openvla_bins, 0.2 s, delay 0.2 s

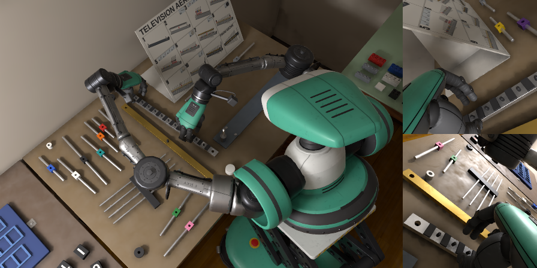R -28 0 1134, -2 52 85, -61 67 -42, 29, tips 15 25 124, 23 69 125, 6 69 125, -10 40 66, -21 40 60. L -232 -139 1211, 2 46 89, -61 71 -35, 29, tips 15 -25 124, 23 -68 126, 6 -69 125, -10 -41 66, -21 -39 60. Base. Camera 1835, 0 -48 -87

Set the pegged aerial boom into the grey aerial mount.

128 133 138 129 128 129 77 128 128 128 128 128 128 128 128 128 128 128 128 128 128 128 128 133 138 128 129 128 78 128 128 128 128 128 128 128 128 128 128 128 128 128 128 128 128 128 128
